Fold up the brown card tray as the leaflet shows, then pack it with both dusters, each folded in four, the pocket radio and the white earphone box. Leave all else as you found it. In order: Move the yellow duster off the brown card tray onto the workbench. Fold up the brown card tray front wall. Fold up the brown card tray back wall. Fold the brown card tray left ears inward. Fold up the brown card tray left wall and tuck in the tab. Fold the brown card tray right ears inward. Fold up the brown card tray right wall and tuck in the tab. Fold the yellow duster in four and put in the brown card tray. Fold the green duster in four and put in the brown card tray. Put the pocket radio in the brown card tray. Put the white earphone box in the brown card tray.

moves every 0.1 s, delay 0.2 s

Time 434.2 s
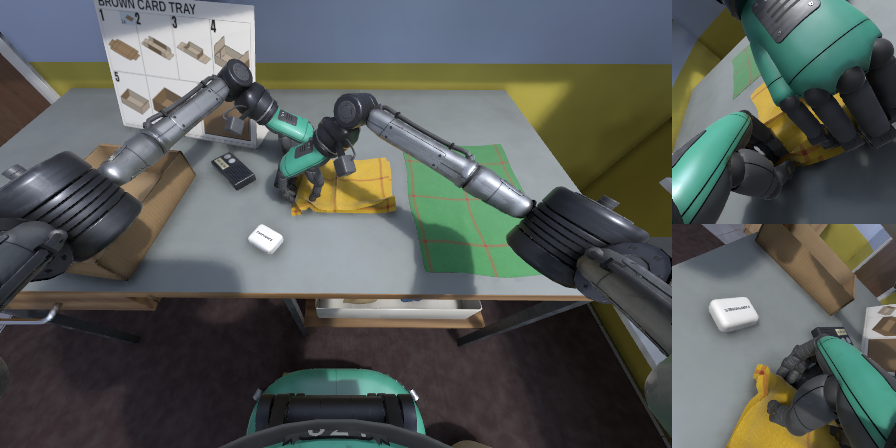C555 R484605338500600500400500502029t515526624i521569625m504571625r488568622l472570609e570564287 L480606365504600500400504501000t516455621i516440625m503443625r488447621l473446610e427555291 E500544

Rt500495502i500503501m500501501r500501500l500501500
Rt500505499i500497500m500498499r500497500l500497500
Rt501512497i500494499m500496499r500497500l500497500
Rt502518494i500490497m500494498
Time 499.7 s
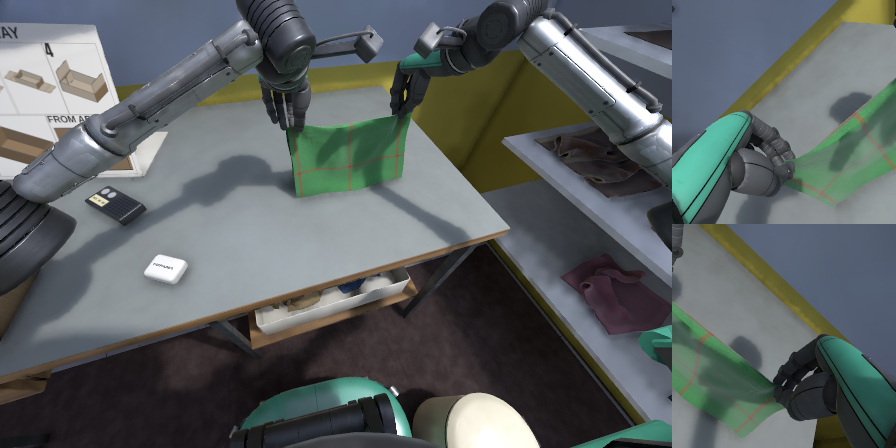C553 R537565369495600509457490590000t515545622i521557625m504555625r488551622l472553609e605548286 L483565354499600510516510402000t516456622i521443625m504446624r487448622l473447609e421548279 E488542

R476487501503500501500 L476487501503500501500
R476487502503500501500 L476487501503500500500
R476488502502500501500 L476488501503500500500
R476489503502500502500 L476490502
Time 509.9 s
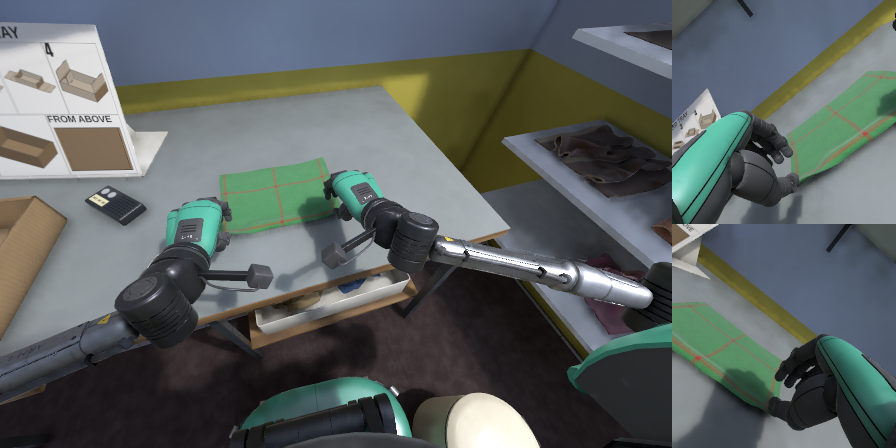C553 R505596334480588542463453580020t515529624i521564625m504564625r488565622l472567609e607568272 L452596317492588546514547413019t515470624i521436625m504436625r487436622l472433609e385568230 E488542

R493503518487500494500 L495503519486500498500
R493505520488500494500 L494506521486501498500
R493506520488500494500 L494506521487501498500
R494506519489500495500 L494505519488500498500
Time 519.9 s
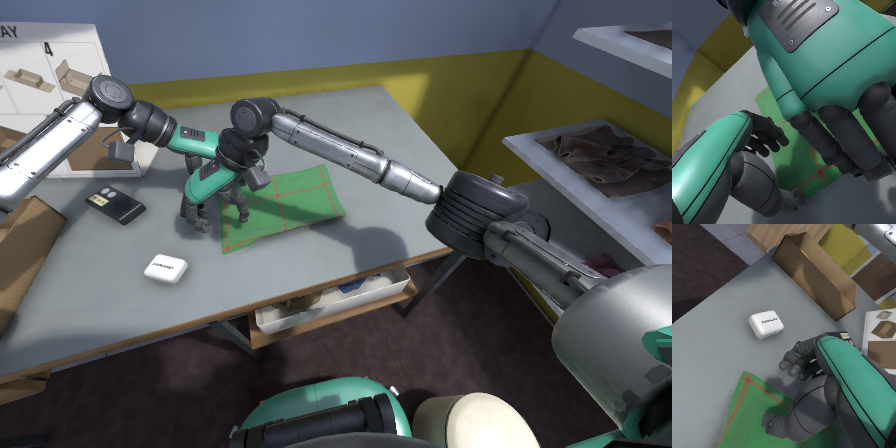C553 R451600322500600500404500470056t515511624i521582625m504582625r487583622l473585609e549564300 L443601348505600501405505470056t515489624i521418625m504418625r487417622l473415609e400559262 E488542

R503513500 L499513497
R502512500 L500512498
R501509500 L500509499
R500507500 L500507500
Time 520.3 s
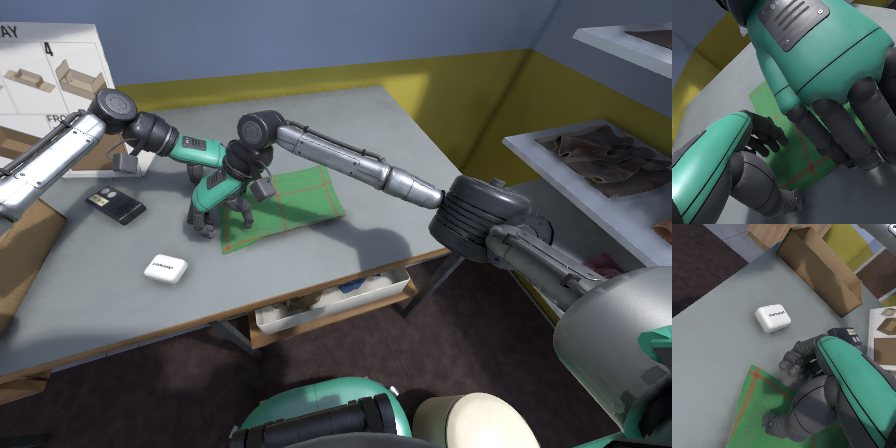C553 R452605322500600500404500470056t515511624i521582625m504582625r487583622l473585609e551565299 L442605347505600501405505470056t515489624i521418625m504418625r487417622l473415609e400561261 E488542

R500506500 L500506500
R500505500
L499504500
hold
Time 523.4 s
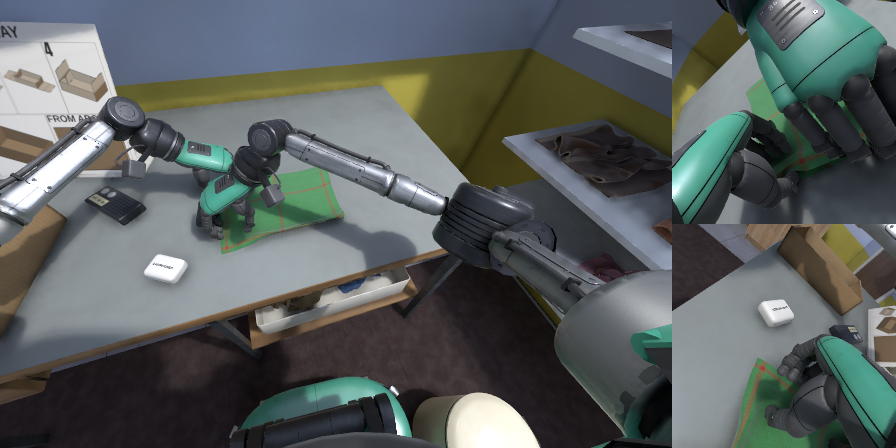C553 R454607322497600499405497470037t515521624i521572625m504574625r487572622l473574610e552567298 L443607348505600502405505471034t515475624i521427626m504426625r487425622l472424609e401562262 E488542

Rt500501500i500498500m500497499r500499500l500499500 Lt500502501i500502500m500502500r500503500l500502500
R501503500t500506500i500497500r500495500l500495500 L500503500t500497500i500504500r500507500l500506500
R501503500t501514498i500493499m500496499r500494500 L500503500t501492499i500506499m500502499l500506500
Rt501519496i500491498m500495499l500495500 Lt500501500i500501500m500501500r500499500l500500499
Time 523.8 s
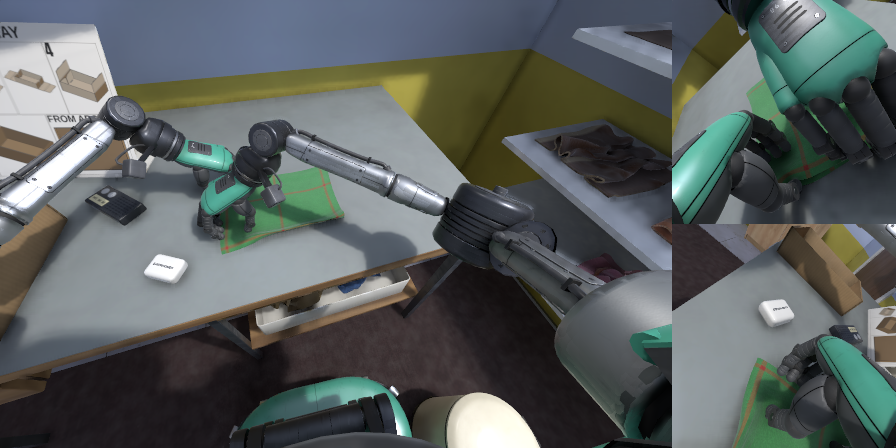C553 R454607322497600499405497470036t515521624i521572625m504572625r487573622l473574610e553567298 L443607348505600502405505470036t515478624i521428626m504427626r487428622l472426609e401562262 E488542

Rt500498500i500501500m500501500r500503500l500503500 Ll500497500
R500502500t499492502i500504501m500501501r500503500l500502500 Lt500503500i500499500m500501500r500498500l500498500
Rt499488503 L501503501
R502502501t500497501i500500501r500495500l500496499 Lt500499500i500502500r500505500l500505500
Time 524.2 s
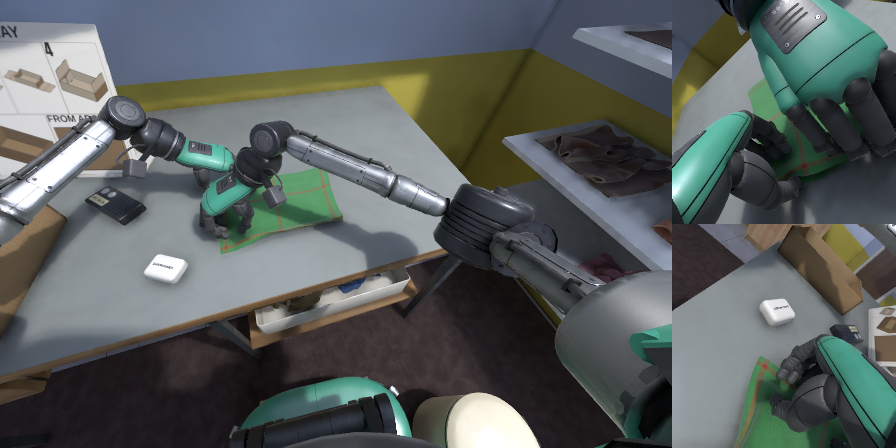C553 R454608322497600499405496470026t515529623i521569625m504571625r487571622l472573610e553567298 L444607348505600501405505470032t515476624i521429626m504428625r487428622l472426609e401562262 E488542

Rt501505499i500496499m500498499r500494500l500494500 L501502501t500491499i500506499m500502500r500506500l500506500
Rt501512498i500492499m500496499r500494500 L501502500t501484497i500509498m500504499
Rt501510498l500497500 Lt501481495i500510497m500505498l500503500
Rt501513496i500493498m500496499r500498500l500498500 Li500508498m500506499r500503500l500503500
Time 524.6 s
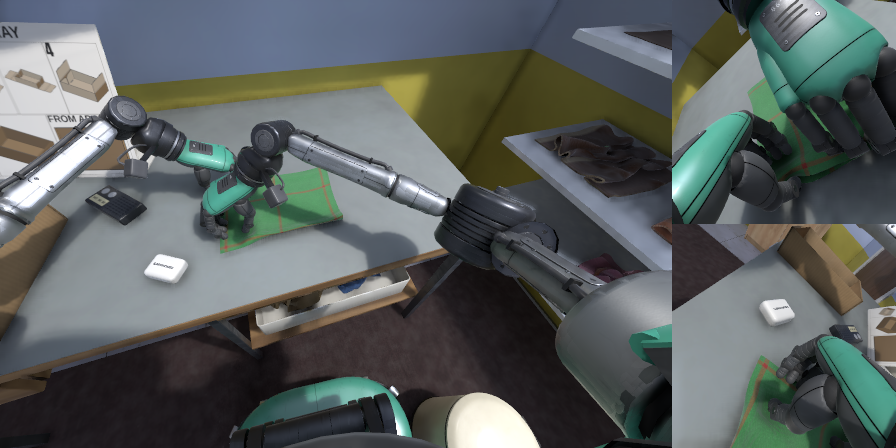C553 R454608323497600499405497470023t516530623i521567625m504569625r487566622l472568609e553567298 L444607348505600501405505470022t516469623i521435624m504430625r487434622l473432609e402562262 E488542

R501501500t500507498i500495499m500496500r500497500l500497500 L500501500t500496499i500503500m500504500r500503500l500504500
Rt500501500i500498500m500498500 Lt499503502i500500501m500501501r500503500
Rt499495502i500502501l500498500 Lt499506503i500498501m500500501r500503500l500503500
Rt499494502i500502501r500498500l500498500 Lt499506503m500500501r500503500l500503500
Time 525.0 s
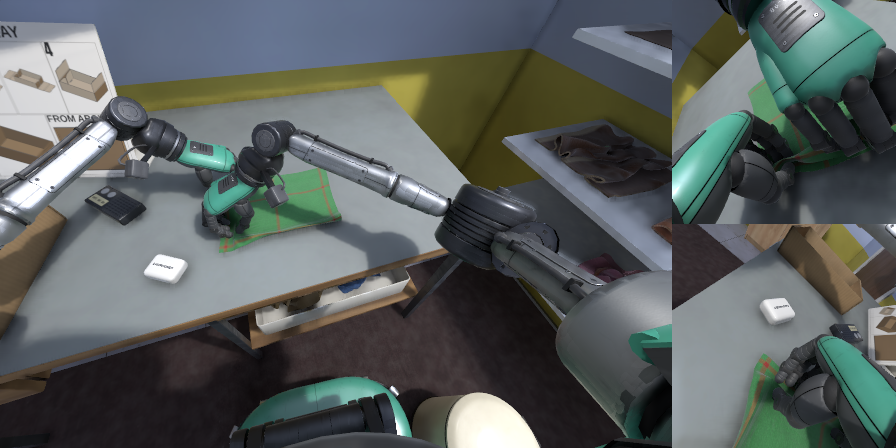C553 R455608323497600499405496470007t516540621i521560624m504565624r487563622l472565609e554567298 L444607348505600501405505470006t516459620i521441624m504435624r487437622l473436609e402562262 E488542

Rt500495502r500498500l500498500 Lt500505502i500499501r500503500
Rt500496502i500501501 Lt500504501m500501500l500502500
Rm500500501 Lr500502500l500502500
Rt500497501r500499500l500499500
Rm500499501 Lt500502501
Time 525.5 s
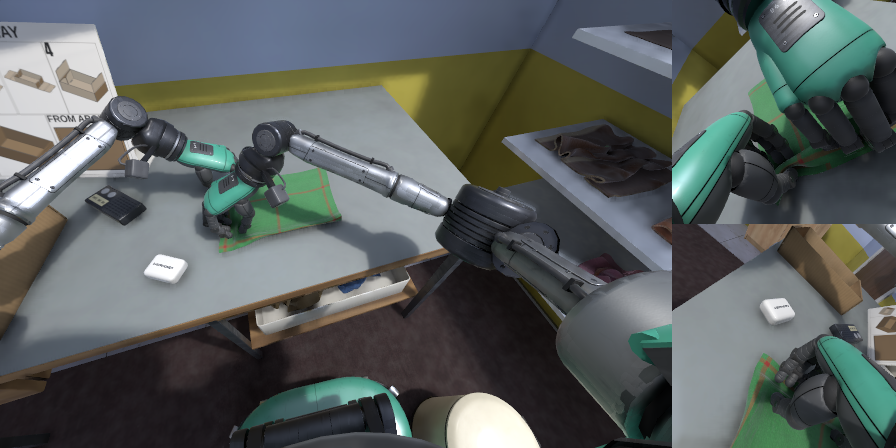C553 R455607323496600499405496470014t515535623i521563625m504565625r487560622l472563609e553567298 L444607348505600502405505471013t515466623i521439625m504436625r487441622l473439609e402562262 E488542

Rm500499500r500499500l500499500 Lt500502501
R500500500t500496501i500501500m500501500r500502500l500502500 L501502500t500503501i500498501m500500501r500498500l500498500
R500498500t500494501i500504500m500502500r500506500l500506500 Lt500504501i500497501r500496500l500495500
R500496500t500493501i500505500m500503500r500508500l500508500 L502502501t500505501r500494500l500494500
R500495500i500503500m500502500 Lt500503501i500499500m500501500r500497500l500497500
R500495500t500496500i500503500m500502500r500504500l500504500 L501503500t499503501
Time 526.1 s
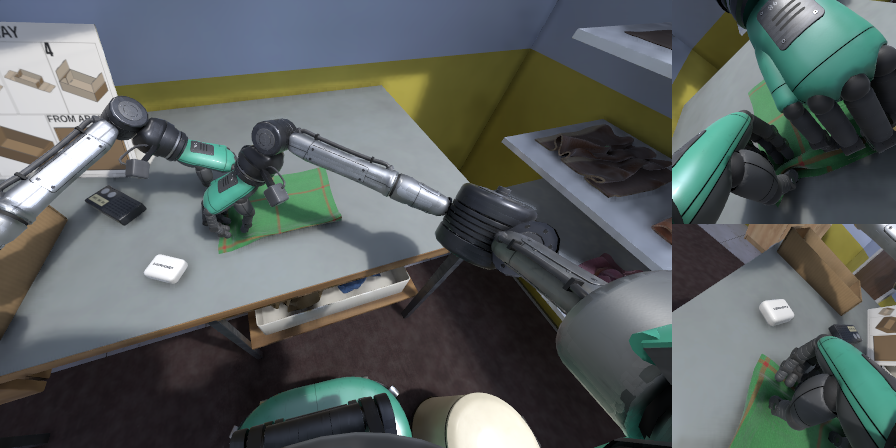C553 R455606323497600499405496470022t515529624i521566625m504567625r487565622l472567610e554567298 L445607348505600502405505470015t516467624i521437625m504437625r487438622l473436609e402562262 E488542

R500496500t500497500m500502500r500503500l500503500 L501503500t499501501i500501500r500503500l500503500
R500498500t500497500i500502500m500502500 Lt500495499i500503499m500501499r500506500l500506500
R500499500t500497500i500502500m500502500r500503500l500503500 Lt501489497i500506498m500503499
Ri500503500m500502500 L501504501t501482494i499509497m500505498r500504499l500504500
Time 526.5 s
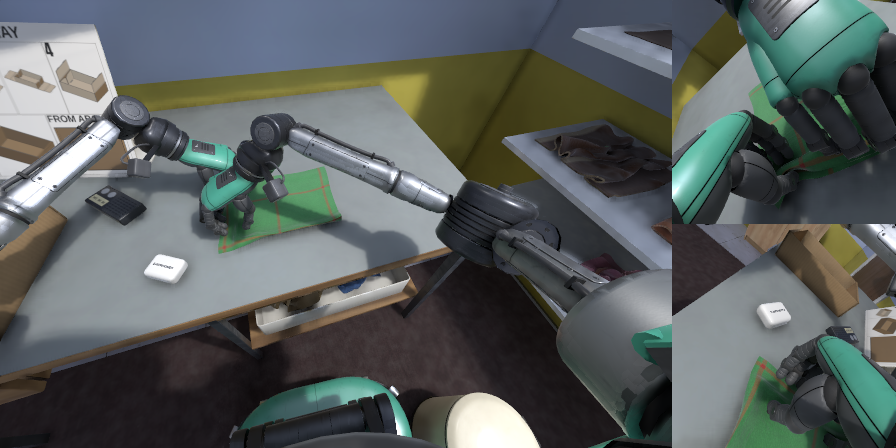C553 R455604323497600499405496471029t515525624i521569625m504569625r487569622l472571609e554566299 L445607348505600502405505470016t515468625i521438625m504437625r487439622l473437609e402562262 E488542

R500500500t500497500i500503500m500503500r500503500l500503500 L502503501t501484494i499508498
R499500500t500497500i500503500m500503500r500503500l500503500
R499499500500500499500t500497500m500503500 L501501500t501490496i500507498m500503499r500501500
Rt500497500i500502500m500503500r500503500l500503500 L501502500l500501500
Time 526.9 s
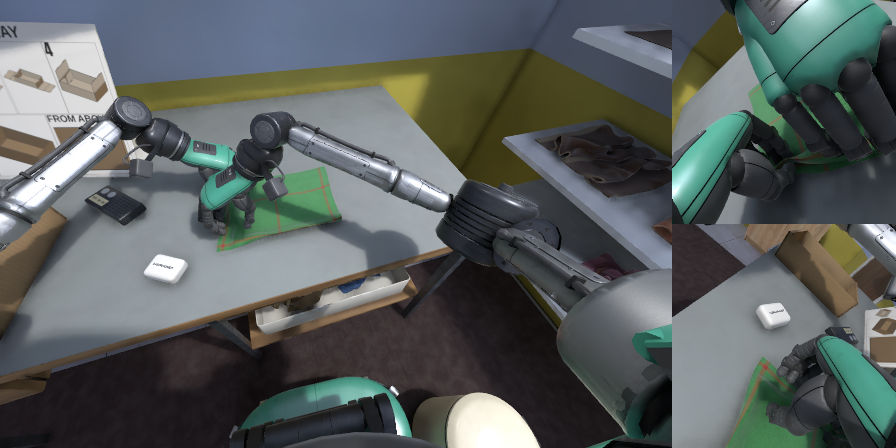C553 R455604323497600499405496471035t515522624i521572625m504572625r487573622l472575610e553566299 L445607348505600501405505470001t516458621i520442624m504441624r487443621l473441609e402562263 E488542

R500500500t500497500i500503500 L502502500
R500500500t500497500i500503500m500503500r500503500l500503500 Lt501490496i500508497r500501500
Ri500503500 Ll500501500
R499500500t500497500i500502500m500503500r500503500l500503500 L501502500
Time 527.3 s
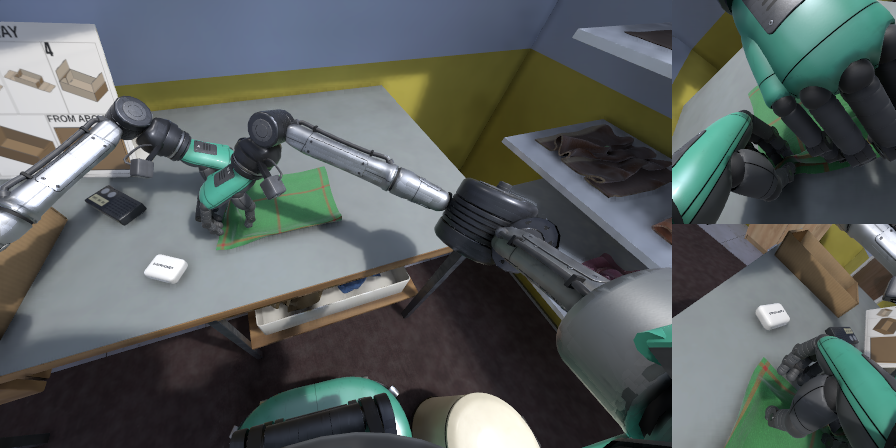C553 R455603323497600499404497471042t515518624i521575625m504575625r487576622l472578610e553565299 L446607348505600501405505470000t517457621i521443624m504442624r487444621l473442609e403562263 E488542

Rt500497500i500502500
R500500500501500499500t500497500i500503500m500502500r500503500l500503500 L501502500
Rt500497500m500502500
R500500500t500497500i500503500m500503500r500503500l500503500 L501502500m500503499
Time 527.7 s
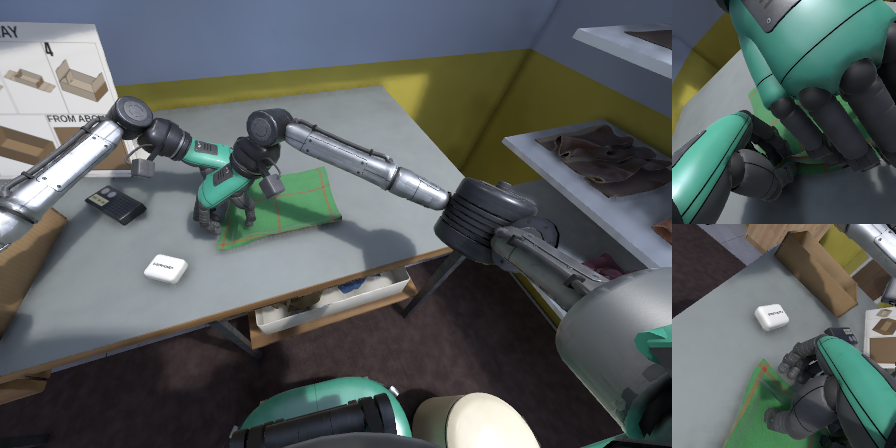C553 R454603323498600499404498471048t515515624i521578625m504578626r487579622l472581610e553565299 L446607348505600501405505470000t517457621i521443624m504442624r487445621l473443609e403562263 E488542

R499501500
Lm500503500
Rt500498500i500502500m500502500r500502500l501502500
Lt500489496r500501500
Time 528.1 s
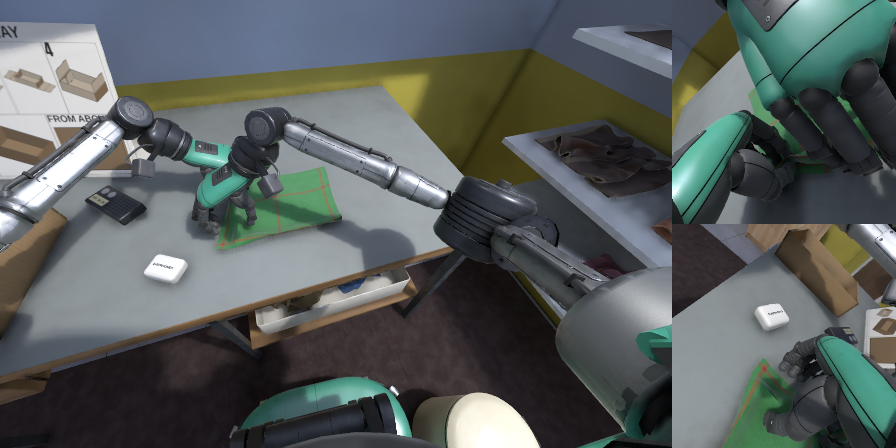C553 R454603323498600500404498470055t514512624i521581625m504582626r487582622l472585610e552565299 L446607348505600501405505470000t517458621i521443624m504443624r487445621l473443609e403562263 E488542

R500501501 Ll500501500
hold
Li499509498m500503499
Lr500501500
Lt500488496i499509497
Li500509497m500503499r500501500l500501500
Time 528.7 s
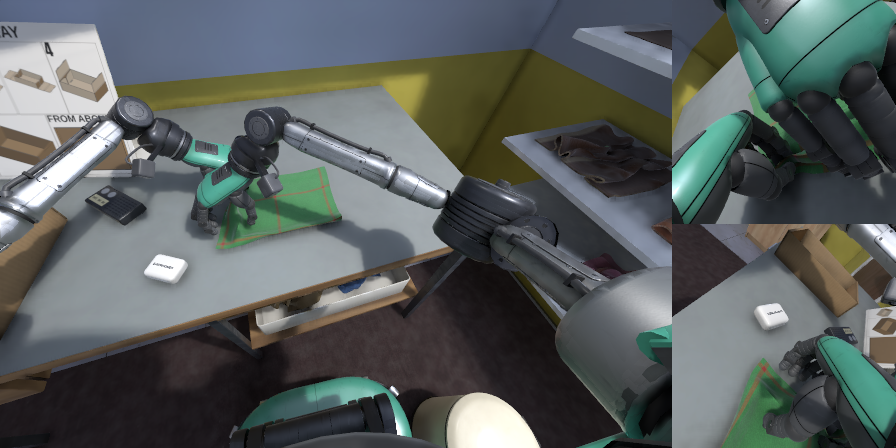C553 R454603323498600500404498470056t514511624i521582625m504582625r487583622l473585610e552565300 L446607348505600502405505471000t516458622i521443625m504443624r487446621l473444609e403562263 E488542

Lt501487495r500501500
Lt501487495i500510497m500504499l500502500
Lr500501500
R500502500t501501500r500498500l500498500
R501505501t501506500i500497500m500498500l500497500 Lt500486494i499511496m500504498r500501500
R501507501t500503500m500497500r500497500l500499500 Lr500501500l499501500
R502508501t500507500i500496500r500497500l500497500
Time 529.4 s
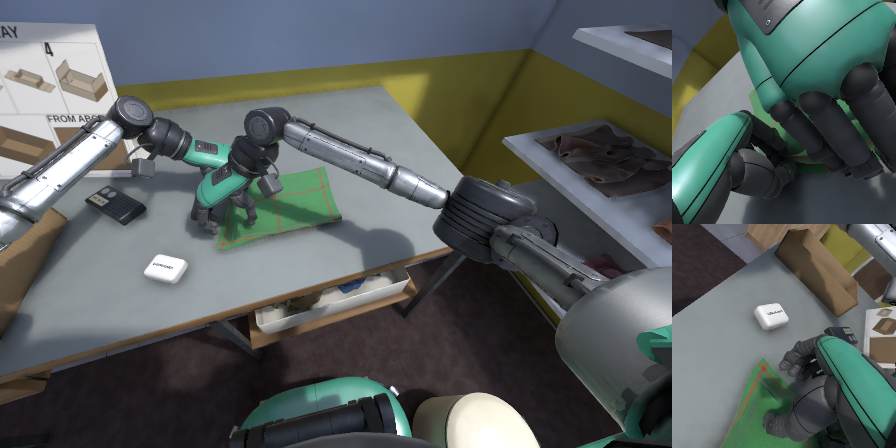C553 R454603323498600500404498470056t515512624i521582625m504582625r487582622l473584610e552565299 L446607349505600502405505470000t517458622i521443625m504444625r487447621l473446609e403562263 E488542

R502508501t501517497i500491499m500495499
R501507501t500504500i500498500m500498500
R500506501t500496500
R500505500
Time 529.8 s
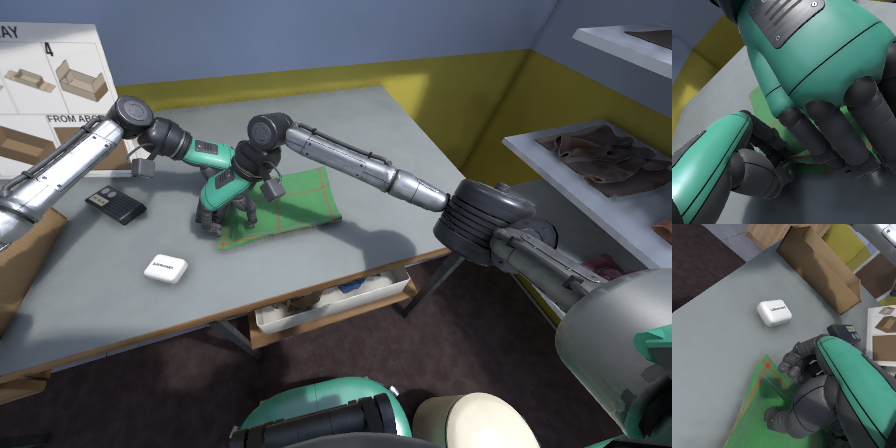C553 R455606323498600500404498470038t515524623i521575625m504578625r487579622l473581610e553566299 L446607348505600502405505471000t517458622i521443625m504444624r487448621l472447609e403562263 E488542

R500505500
hold
hold
hold
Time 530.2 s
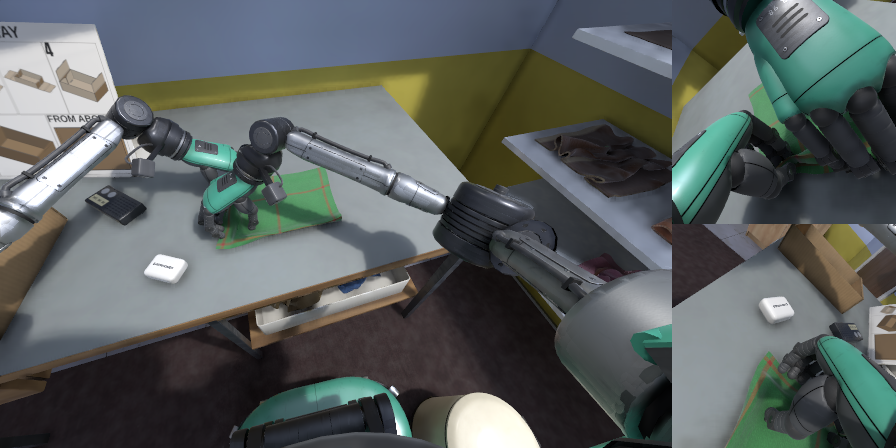C553 R455607324498600500404498470046t515517624i521577625m504578625r487579622l473581610e552567299 L446607348505600502405505471000t517458622i521443625m504444624r487448621l472447609e403562263 E488542

Rt500500501m500499500r500497500l500499500
Rt500505500i500497500m500498500r500493500l500493500
Rt500510499i500494499m500497499
Rt501512498i500493499m500496499r500495500
Rt501511498i500494499m500496499r500497500l500497500
Rt500506499r500497500l500497500
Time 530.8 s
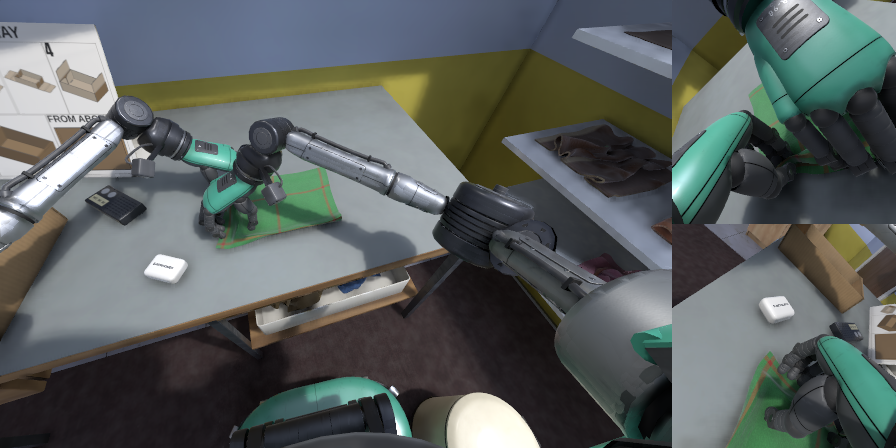C553 R455607324499600500404499470038t515522624i521573625m504576625r487573622l473574610e552567299 L446607349505600502405505470000t517458622i521443625m504444624r487448621l472447609e403562263 E488542

Rt500501500i500499500m500497500r500497500l500496500
Rt499498501i500500501r500497500
Rr500497500l500497500
hold
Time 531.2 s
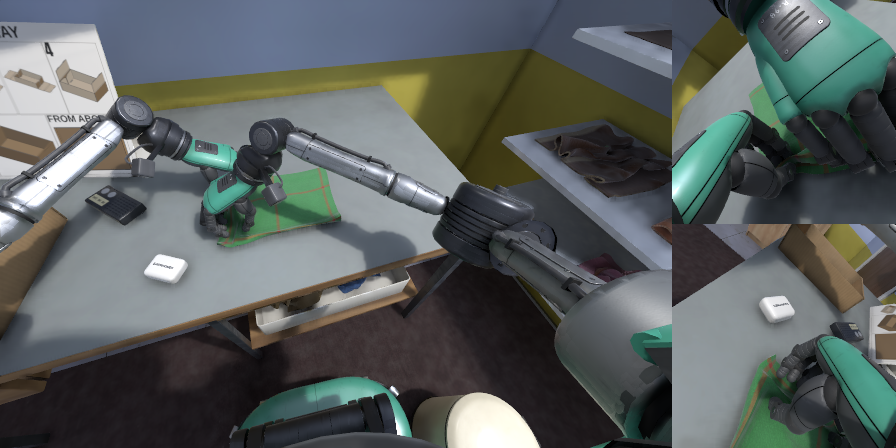C553 R455607323498600500404498470027t515528623i521569625m504571625r487568622l473570610e552567299 L446607348505600502405505471000t517458622i521443625m504444624r487448621l472447609e403562263 E488542

R500502500t500501500i500498500m500498500r500498500l500498500
Rt500502500r500498500
Rt500504499i500497499m500497500l500498500
R499502500t501509498i500494499m500496500
Rt501512497i500493498m500496499r500499500
Rt501512497i500493499m500496499r500498500l500498499
Rm500496499r500497500l500497499
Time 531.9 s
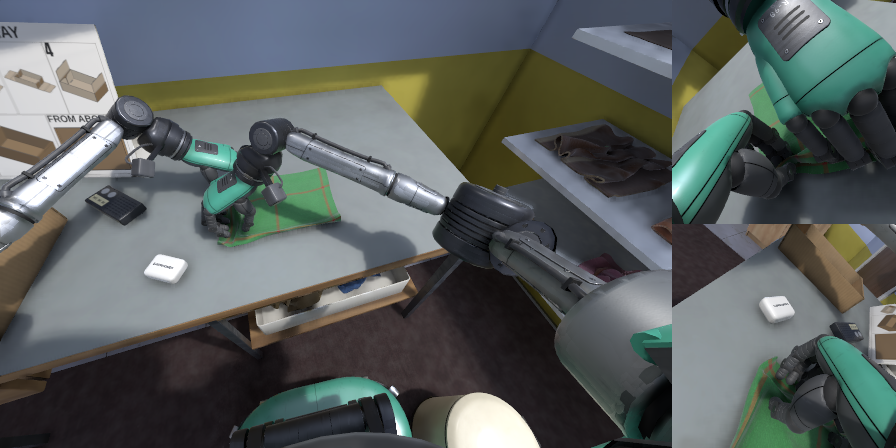C553 R454608323498600500404498470018t516533622i521565624m504567625r487565622l473567610e552567299 L446607348505600502405505471000t517458622i521443625m504444624r487448621l472447609e403562263 E488542

Ri500497500m500497500
Rt500501500r500497500l500498500
Rt499497502i500500501r500497500l500497500
Rt499495503i500501501m500500501
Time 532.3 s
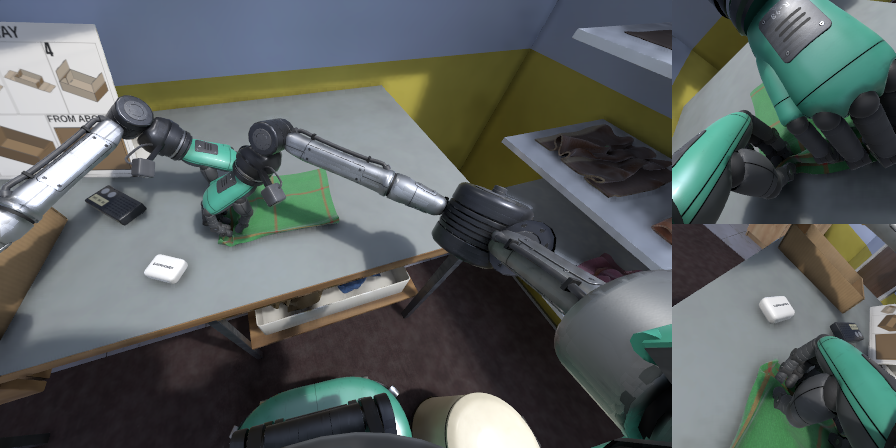C553 R454608323498600500404498470004t516542620i521559624m504563624r487562622l473564609e552567299 L446607348505600502405505471000t517458622i521443625m504444624r487448621l472447609e403562263 E488542

Rt499494502i500502501r500498500
Rm500499501r500498500l500498500
Rt500497501r500498500
Rt500497501
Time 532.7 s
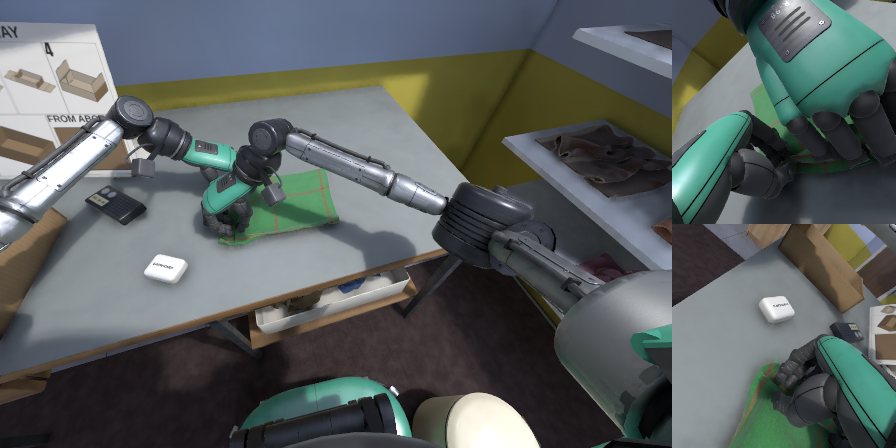C553 R454608323498600500404498470010t515536623i521560624m504563625r487559622l473561609e552567299 L446607348505600502405505471000t517458622i521443625m504444624r487448621l472447609e403562263 E488542

hold
Ri500501501
Rt500497501r500503500l500502500
Ri500502500r500505500l500504500
Ri500501500r500503500l500503500
Rt500501500i500499500r500498500l500498500
Rt500506499i500496500m500498500r500495500l500495500
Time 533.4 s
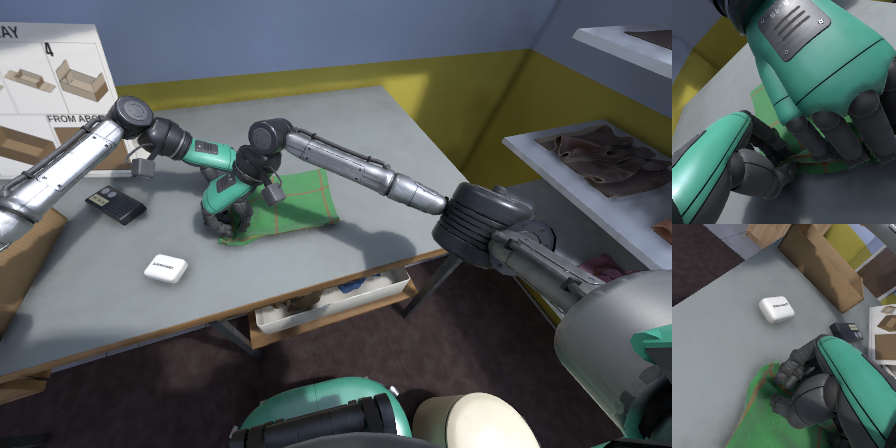C553 R454607323498600500404498470013t515534624i521561625m504562625r487561622l473563609e552567299 L446607349505600502405505470000t517458622i521443625m504444624r487448621l472447609e403562263 E488542

Rt501511497i500493498m500497499
Rt501512496i500493498m500496499
Rt501511496i499493498m500496499r500498500l500498500
Rt501508497
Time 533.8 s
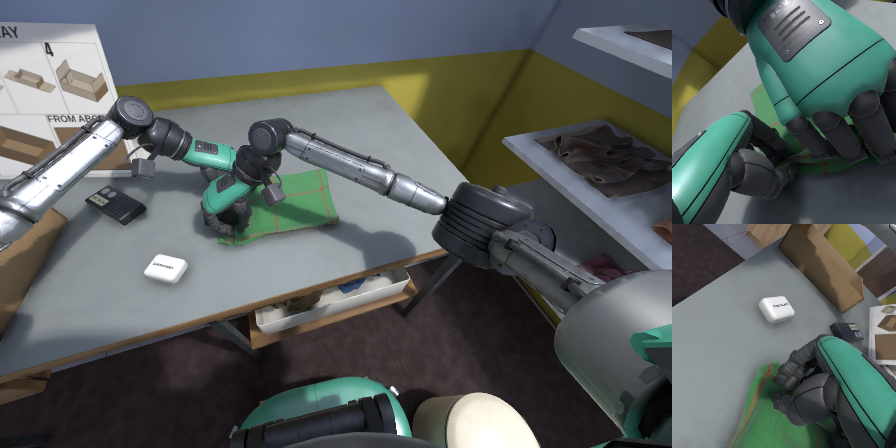C553 R454608323498600500404498470002t516541622i521556624m504560624r487557622l473558609e552567299 L446607348505600502405505471000t517458622i521443625m504444624r487448621l472447609e403562263 E488542

R499501500t501510496i499493498m500497499
Rt501512496m500497499r500499500
Ri500492497m500497499r500499500l500499500
Rm500497499r500498500
Rt501512495i500491497l500498500
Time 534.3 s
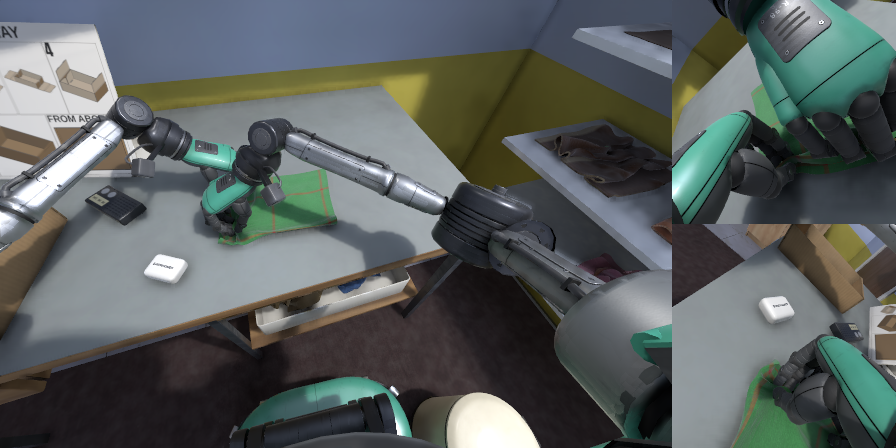C553 R454608323498600500404498470000t516543622i521556625m504557624r487554622l472556609e552567299 L446607348505600502405505471000t517458622i521443625m504444624r487448621l472447609e403562263 E488542

Rm500497499
Rr500499500
hold
Rt501513495i499490497m501497499
hold
Rr500499500l500499500
Rt501514495i500490496m500496499
Rt501514494
Rr500499500l500499500 L500502500
R500501500t501515494i499489496m500496498 L500502500500500501500
R500499500 L501500500
R500496500500500499500 L501497501499500502500
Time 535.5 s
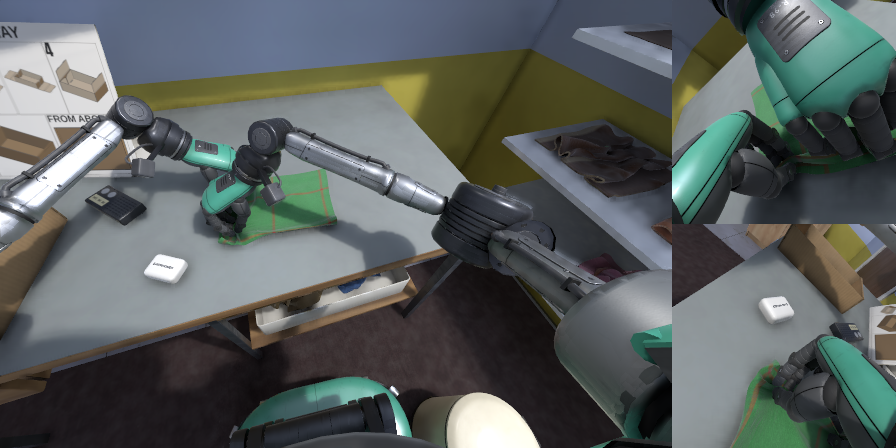C553 R454607323498600500404498470000t516542623i521555625m504556625r487552622l472553609e552567299 L446607348505600501405505471000t517458622i521443625m504444624r487448621l472447609e403562263 E488542

R501493499 L501493501499499503500
R501491499r500499500 L501490500499499503500
R502488499 L502488499500500502500
R503486499500500499500 L503485499
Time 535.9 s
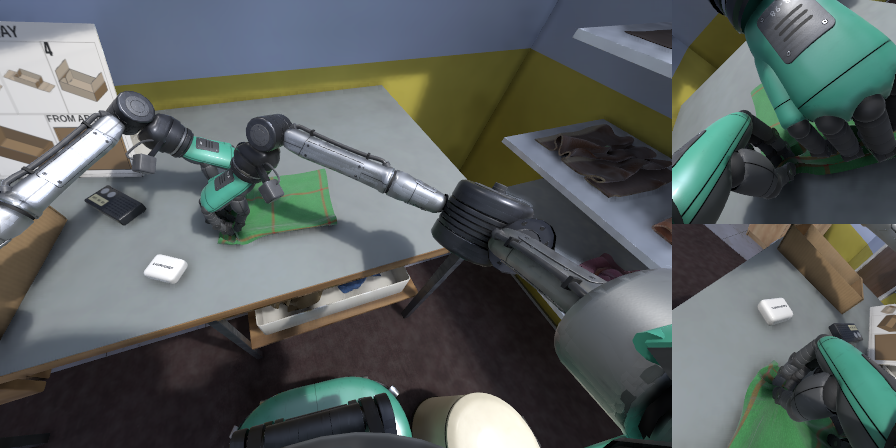C553 R454605323499600500404499470000t516543623i521556626m504555624r487551622l472553609e552566299 L447605348502600500405502470000t517458622i521443625m504444624r487448621l472447609e403560263 E488542

R503484499 L503483500500500501500e497489503
R503483499 L503482500
R504482499 L503482499
R504482498e504490505 L504482499
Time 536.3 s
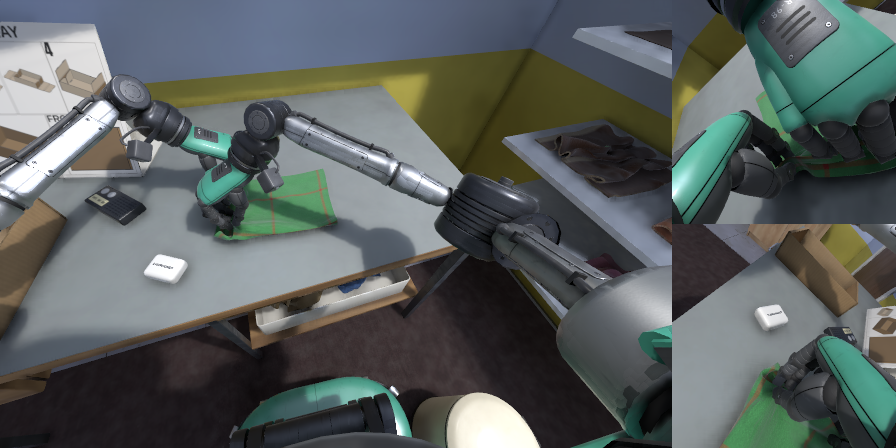C553 R455599323500600500404500470000t516543623i521556626m504555624r487551622l472553609e553563300 L448598348500600500405500470000t517458622i521443625m504444624r487448621l472447609e402557264 E488542

R504482498 L504481499
R504482499 L504481499
R504482499 L503481499
R503482499 L503482499
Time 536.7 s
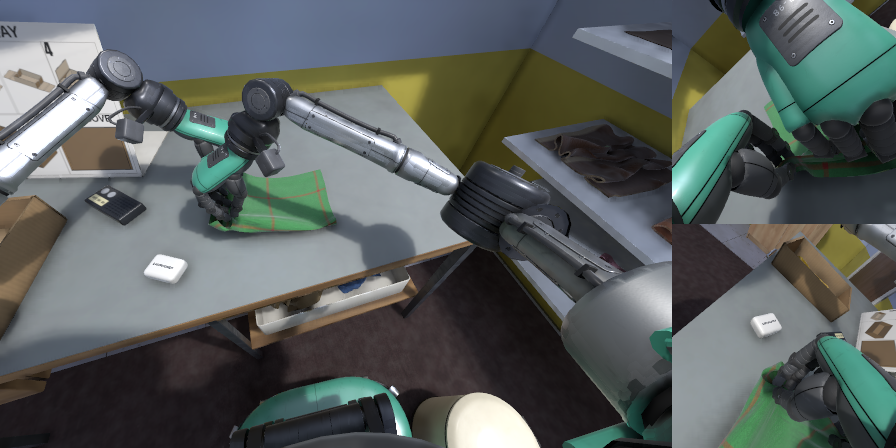C553 R457591322500600500404500471000t516543623i521556626m504555624r487550622l472553609e555560302 L449590348500600500405500470000t517458622i521443625m504444624r487448621l472447609e401554265 E488542

R503483499 L503482500
R503485498 L504484500
R503488498 L503489499
R502493499 L502493499
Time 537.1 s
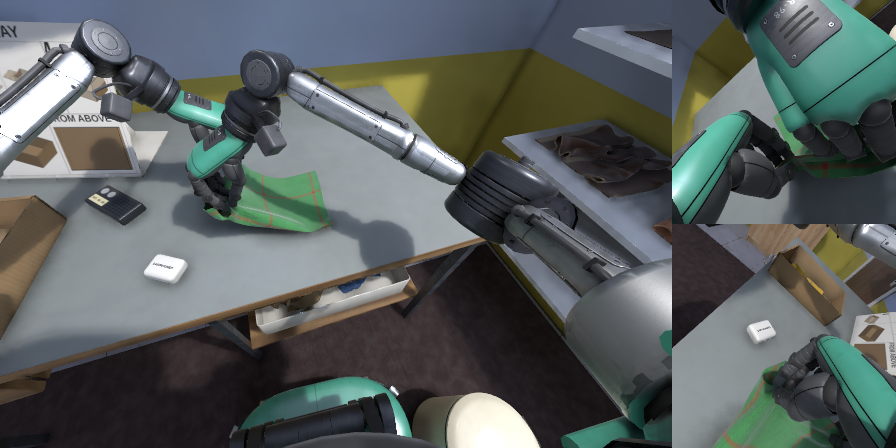C553 R458583322500600500404500471000t516543623i521556626m504555624r487550622l472553609e555557303 L450582348500600500405500470000t517458622i521443625m504444624r487448621l472447609e402551267 E488542

L500497500
R500500500
L500501500
hold
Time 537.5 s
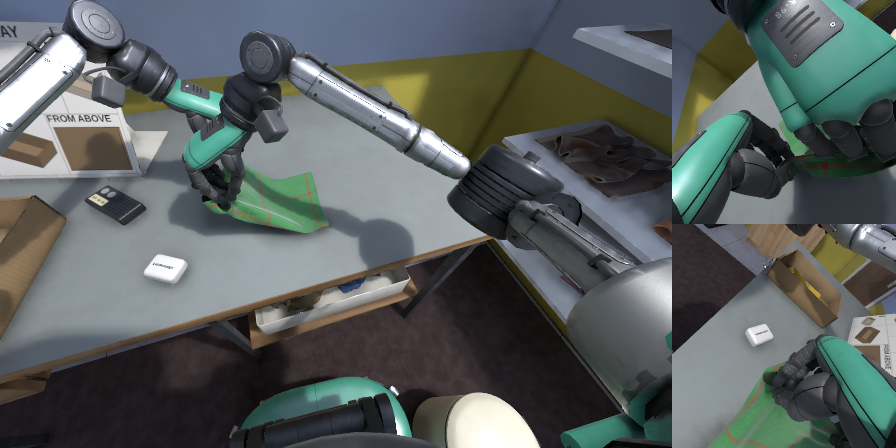C553 R459580322500600500404500471000t516543623i521556626m504555624r487550622l472553609e555556303 L451579348500600500405500470000t517458622i521443625m504444624r487448621l472447609e402551267 E488542

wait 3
R500501499
hold
hold
R500501499
hold
R500498498 L500498499
R501494497 L500494498500501500500
R501490496 L501489496
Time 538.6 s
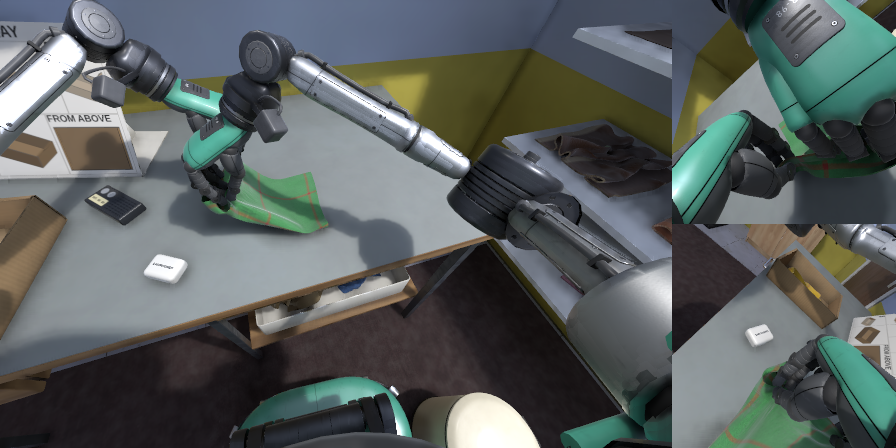C553 R459580322500600500404500471000t516543623i521556626m504555624r487550622l472553609e555556303 L451579348500600500405500470000t517458622i521443625m504444624r487448621l472447609e402551267 E488542

R501487495500501500500 L502486495500501500500
R501483493500502500500 L502483495500502500500
R501480493500502500500 L502480494
R501479492500502500500 L502478493500502500500
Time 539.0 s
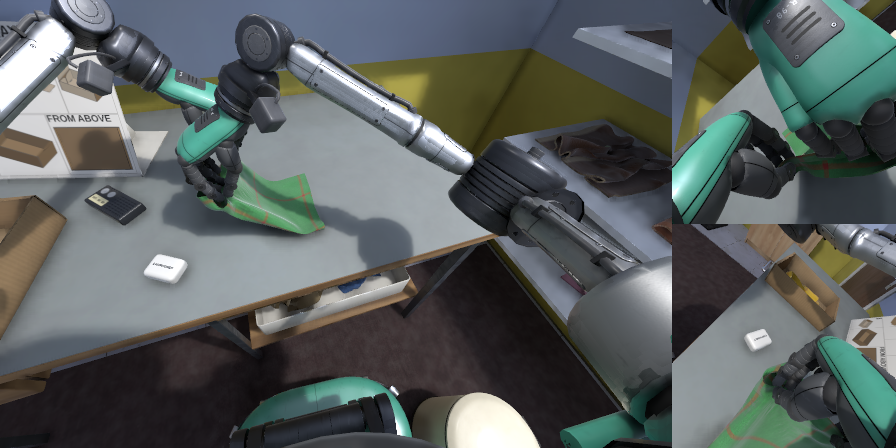C553 R459574320500600500404500472000t516543623i521556626m504555624r487550622l472553609e556554304 L452574346500600500404500472000t517458622i521443625m504444624r487448621l472447609e401549267 E488542

R501478492500502500500 L502478492500502500500
R501477492500502500500 L502477492500502500500e498487502
R501477491500502500500 L502476493500502500500e499486502
R500477491500502500500 L502477492499502500500e500487502
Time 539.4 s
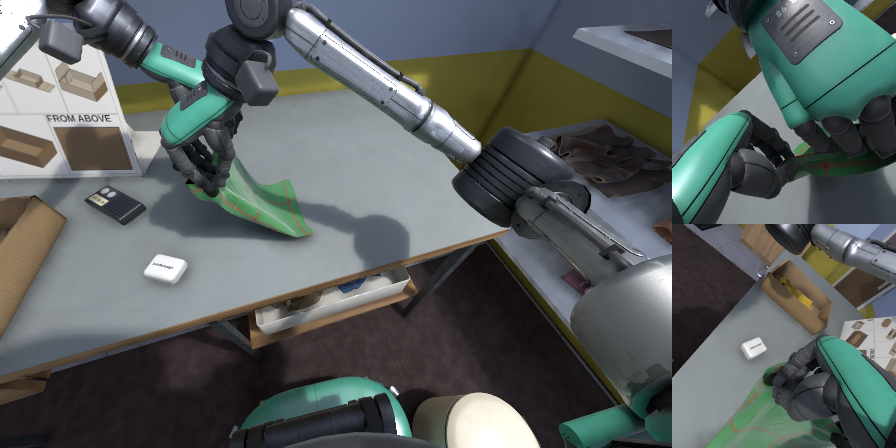C553 R459565317500600500403500475000t516543623i521556626m504555624r487550622l472553609e555550305 L452564343500600501403500475000t517458622i521443625m504445624r487448621l472447609e400545267 E488542

R500477491 L501477492499502500500
R498478491500501499500 L499478492500502500500
R496479491500502500500 L497478492
R494480491 L495479492500501500500
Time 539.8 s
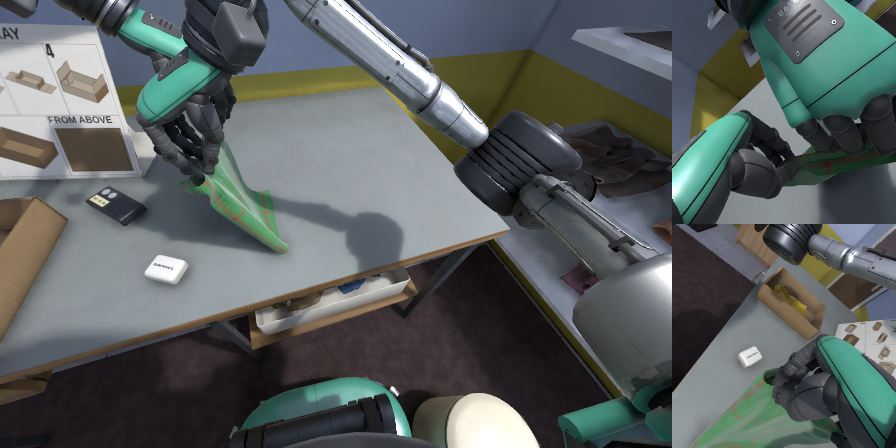C553 R459555314500600500403500477000t516543623i521556626m504555624r487550622l472553609e554546306 L453554340500600500403500478000t517458622i521443625m504445624r487448621l472447609e400541268 E488542

R492479491e491484503 L493479492
R491479490 L491479491
R490480490 L490479491
R489480490 L490479491
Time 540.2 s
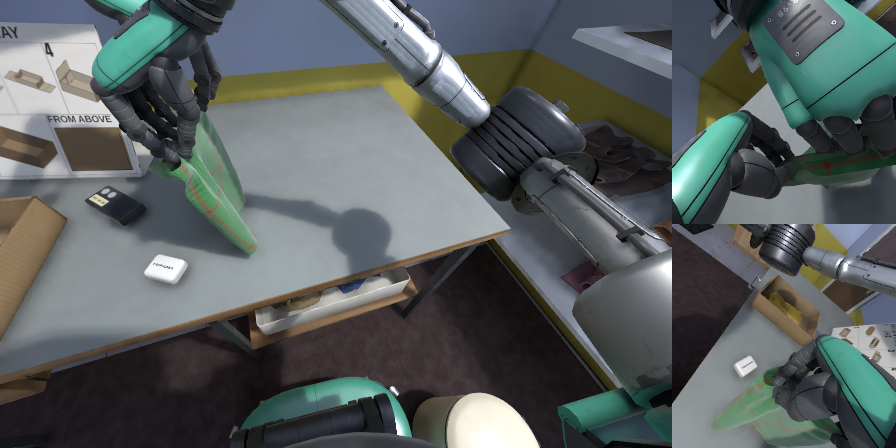C553 R456546310500600500402500479000t516543623i521556626m504555624r487550622l472553609e550539307 L450545336500600500402500478000t517458622i521443625m504445624r487448621l472447609e398537267 E488542

R489481490 L490480490
R490481489 L490480491
R490482490 L489481492e496487496
R491483491 L490483493
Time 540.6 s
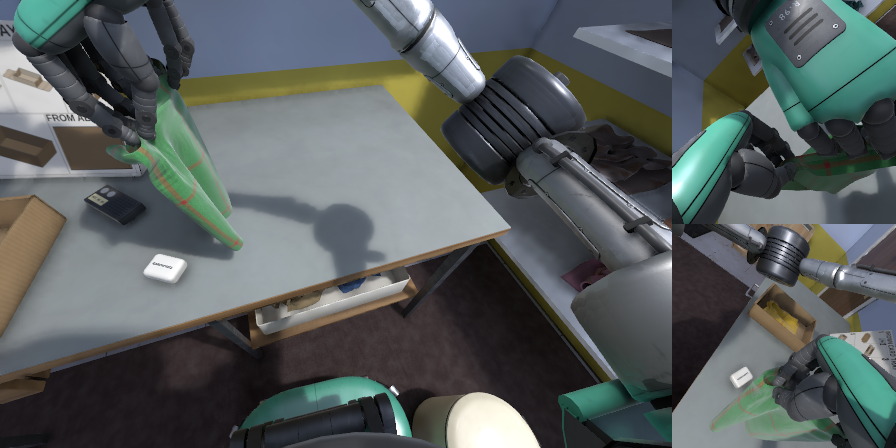C553 R451537306500600500402500479000t516543623i521556625m504555624r487550622l472553609e545534307 L446536332501600500402501479000t517458622i521443625m504445624r487448621l472447609e397534266 E488542

R492485492 L492485493
R493488493 L494488494
R495492495 L495491496
R497495497 L496495498
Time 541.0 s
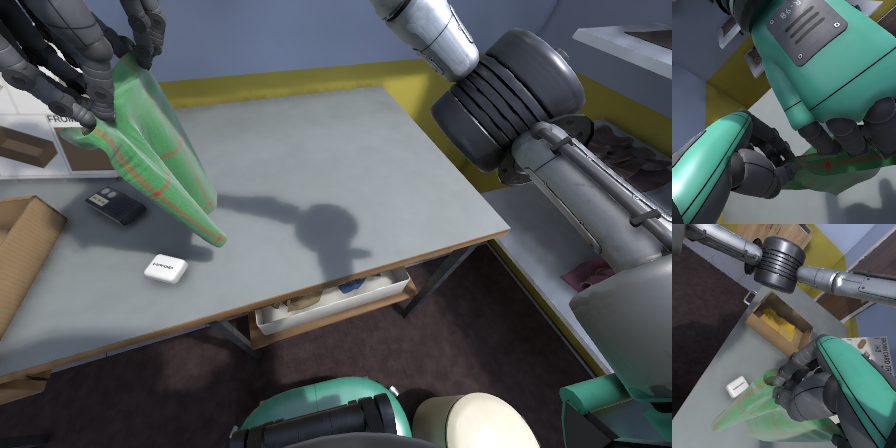C553 R448531303499600500402499479000t516543623i521556625m504555624r487550622l472553609e540529306 L443529330501600500402501479000t517458622i521443625m504445624r487448621l472447609e396530265 E488542

hold
hold
hold
hold
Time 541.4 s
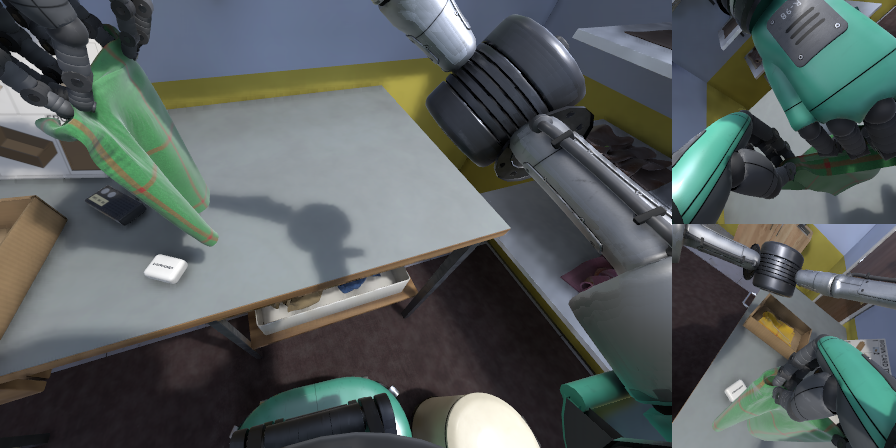C553 R447529303499600500402499479000t516543623i521556625m504555624r487550622l472553609e539528305 L442528329501600500402501479000t517458622i521443625m504445624r487448621l472447609e395530265 E488542

hold
R500502499500500499500
hold
hold
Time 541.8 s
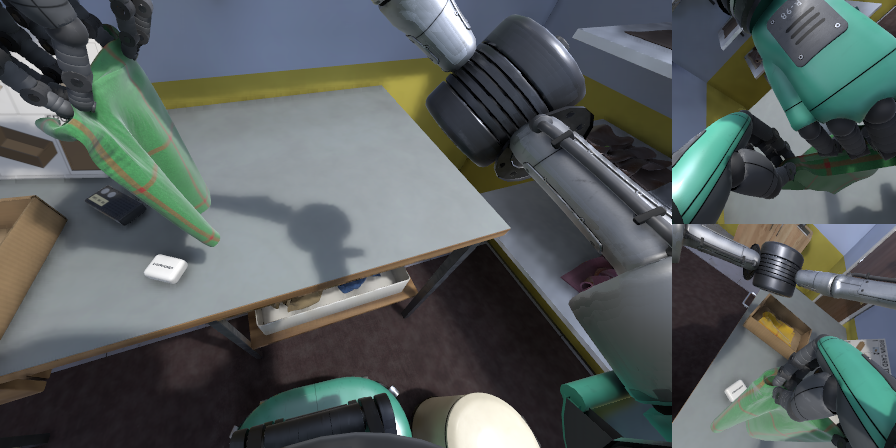C553 R447529303500600500402500479000t516543623i521556625m504555624r487550622l472553609e539528305 L442528329501600500402500479000t517458622i521443625m504445624r487448621l472447609e395530265 E488542

hold
hold
hold
hold
